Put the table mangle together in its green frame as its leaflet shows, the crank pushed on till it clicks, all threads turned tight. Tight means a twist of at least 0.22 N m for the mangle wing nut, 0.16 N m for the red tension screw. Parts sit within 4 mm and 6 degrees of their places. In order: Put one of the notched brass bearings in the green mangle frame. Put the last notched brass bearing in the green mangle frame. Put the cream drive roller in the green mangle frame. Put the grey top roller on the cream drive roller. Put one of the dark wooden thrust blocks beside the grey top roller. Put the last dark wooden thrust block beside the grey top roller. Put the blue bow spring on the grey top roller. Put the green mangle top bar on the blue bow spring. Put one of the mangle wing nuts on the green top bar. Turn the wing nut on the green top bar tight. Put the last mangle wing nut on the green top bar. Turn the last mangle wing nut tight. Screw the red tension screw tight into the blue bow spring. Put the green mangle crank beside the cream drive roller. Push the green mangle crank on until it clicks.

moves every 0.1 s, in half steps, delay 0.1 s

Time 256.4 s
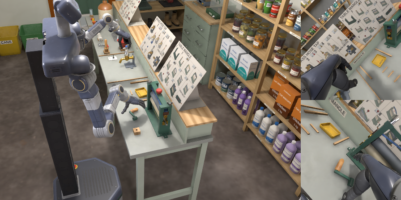C537 R480790607500600499583500555096t515473615i521620616m505621617r487619614l472613596e449749514 L462726705500600499400500496019t516476625i514428625m506457574r490459566l479461560e377718685

R501498496500444500500t500504502m499496502
R499502496500440500500t500501501i501500500m500499500
R499504496501438502500t500497498i500497502m500497502r500499501
R497506497503440501500t500495497i500500501m500499501
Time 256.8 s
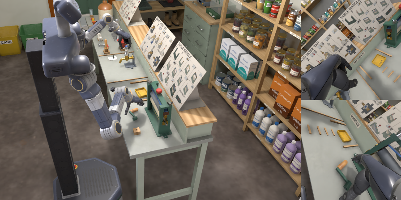C537 R480789606500600499554501584096t515480619i521613620m504614621r487614617l472611597e461743506 L462726705500600499400500496019t516476625i514428625m506457574r490459566l479461560e377718685

R497506499503440501500t500502501i499500500m500501500
R499506498501440502500t500509504i500497501m500499500e588424503
R499506498501440502500t500501501i500500499m500501500
R499504498501442502500t500501500i500499500m500499500
